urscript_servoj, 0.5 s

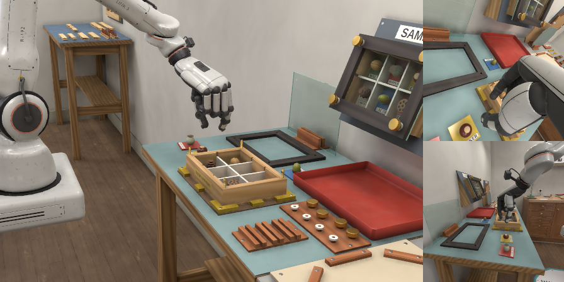R joints -17 2 122 -65 58 87, 573 31 112, 7 1 -100, 60 -80 4, 18, tips 21 39 177, 22 95 178, 9 61 105, -14 57 93, -30 55 84. Torso joints 469. Base. Camera 19 -1267 555, 37 87 -33, 92 -39 1
servoj([-0.2969, 0.0350, 2.1233, -1.1259, 1.0111, 1.5158])
rq_move(222)
set_thumb([0.021, 0.039, 0.177])
set_index([0.022, 0.095, 0.178])
set_middle([0.009, 0.061, 0.105])
set_ring([-0.014, 0.057, 0.093])
set_little([-0.030, 0.055, 0.084])
set_torso([0.469])
set_base([0.000, 0.000, 0.0000])

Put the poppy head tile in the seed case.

servoj([-0.5333, 0.1731, 1.9523, -1.1025, 1.3025, 1.5287])
set_index([0.022, 0.094, 0.178])
set_middle([0.009, 0.062, 0.105])
set_little([-0.030, 0.055, 0.085])
